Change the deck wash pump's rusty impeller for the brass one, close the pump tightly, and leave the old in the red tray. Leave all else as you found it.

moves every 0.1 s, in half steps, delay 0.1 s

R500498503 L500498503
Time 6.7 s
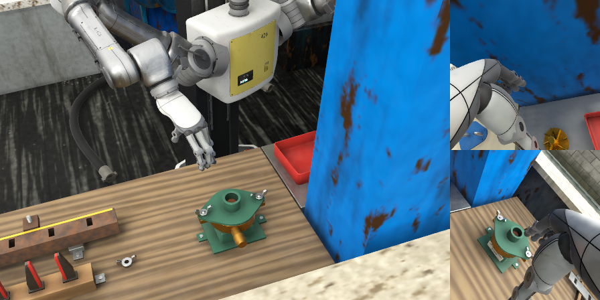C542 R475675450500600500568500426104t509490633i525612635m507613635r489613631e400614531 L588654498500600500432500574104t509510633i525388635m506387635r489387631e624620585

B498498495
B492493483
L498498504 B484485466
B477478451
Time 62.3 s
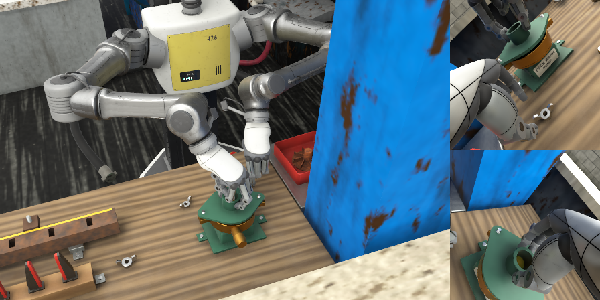C542 R498697429500600500580500440035t514524634i526575636m507575635r489547560e397657481 L512714465500600492498508600026t514479634i516420635m507453580r489457571e585653540

Rt502535488
Rt502536487i497481494
R500498503t502536487
Rt502535487 L500498503
R500500503t501529492i498484496m500486495
Rt500511498i500494499m500494499
R500498503t500499500i500501500m500501500
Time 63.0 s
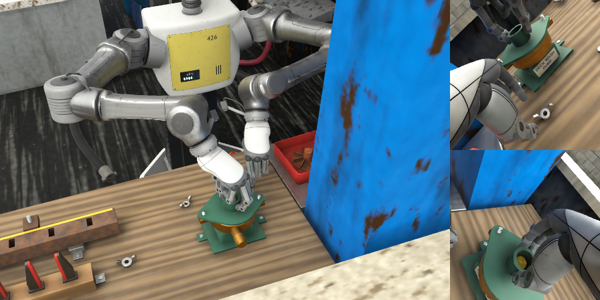C542 R498698430500600500580500440039t514522634i525577636m507577636r489547560e397658481 L512714465500600492498508600026t514479634i516420635m507453580r489457571e585653540

hold
Ri500501500
Rt500500499m500501500
R500496503t500498500i500502500m500502500
R500482503t499495500i499506500m500506500r500499503
R500464503t499493500i500509499m500509499r500499505
R500450503r500499506
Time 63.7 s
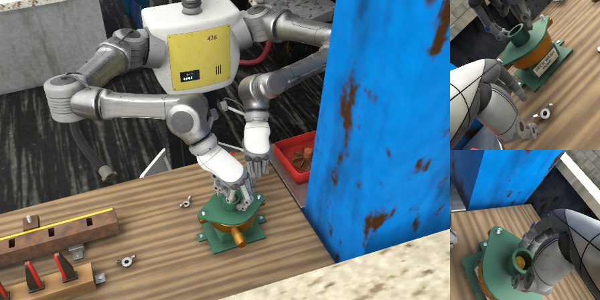C542 R498696430500600500580500440047t513518634i525581636m507581636r489546562e397657481 L512714465500600492498508600026t514479634i516420635m507453580r489457571e585653540

R500448503m500504500r500499506e514470502
R501464502t500499500i500501500r500499505
R501482502r500498504
hold
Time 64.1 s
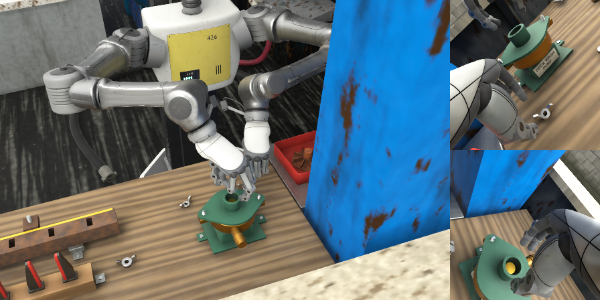C542 R498688430500600500580500440057t513514634i525587635m507587635r489545569e398652482 L512714465500600492498508600026t514479634i516420635m507453580r489457571e585653540

Rt500501500
hold
R501498504t500498501i500503501m500496498
Rt498491502i497511502m499479488
Rt497482501i494519501m499464468
Rt497480498i494518498m500468458
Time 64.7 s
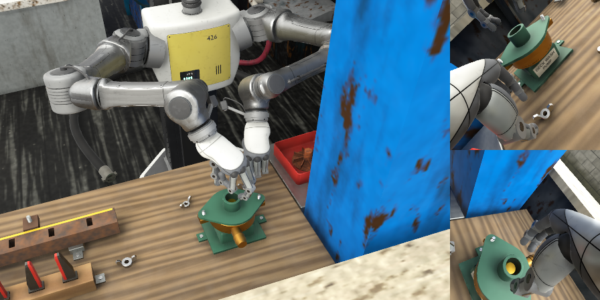C542 R498688430500600500580500440059t512508635i524595637m506572627r489543571e398652482 L512714465500600492498508600026t514479634i516420635m507453580r489457571e585653540

Rt498485497i494512497m501483461
Rm501495481
Rm500498493
Rm500500496
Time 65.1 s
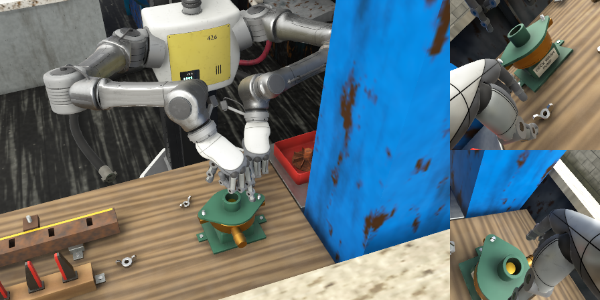C542 R498688430500600500580500440071t509491633i517609635m506547584r489543571e398652482 L512714465500600492498508600026t514479634i516420635m507453580r489457571e585653540

R500498503t501504501i499500500 Lt500499500i500501500
R489498508t501508501i499496500 Lt501495500i500504500
R474498516499498498500t502511501i500493500 L500500503t501492500i500508500
R455498527498496497500t502511500i501491500 L500502503t500499500i500504500
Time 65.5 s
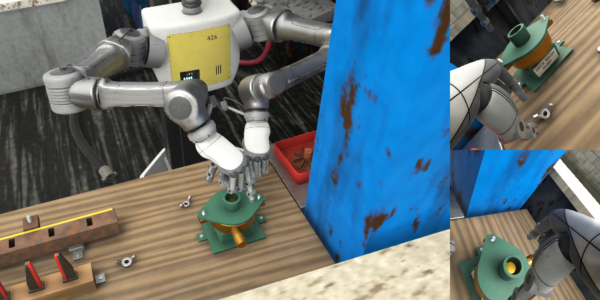C542 R497688430500600500580500440065t510496634i516606636m506547580r489543571e395652483 L512714465500600492498508600022t514476634i516422635m507453580r489457571e585653540

R440498533498496497500t501510500i500490500 L500502503t501492499i501508499m500500499r500500499
R429498538498496497500t502510500i500490500 L500502503t500501500i500501500m500500501r500500501
R427498542497494495500t502510500i500490500 L501502502t500497500i499503500m500500501r500500501
R423500544497494495500t502511500i500490500 L501504502t500499500i500502500m500500501r500500501
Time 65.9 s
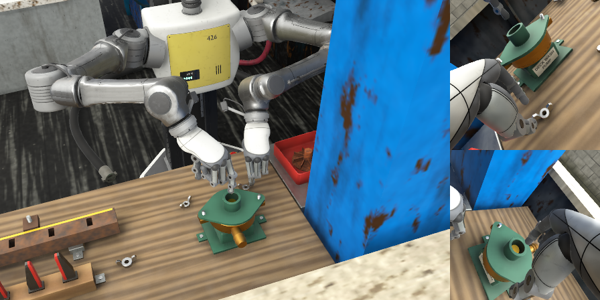C542 R484688437503600498582496443045t512509634i516593635m506547580r489543571e379653488 L512715465500600492498508600015t515471634i517428635m507453580r489457572e585654540

R422504542498494497500t502510500i500489500 Lt501484496i502516496m500500497r500500497
R430522539499496498500t502509500i500489500 L500502503t500499500i500501500m500499500r500500499
R441542534500496497500t501508500i500489500 L501502502t500498500i500502500
R462562522500496497500t501507500i500489500e458520524 L501502502t500491497i501509497m500500498r500500498
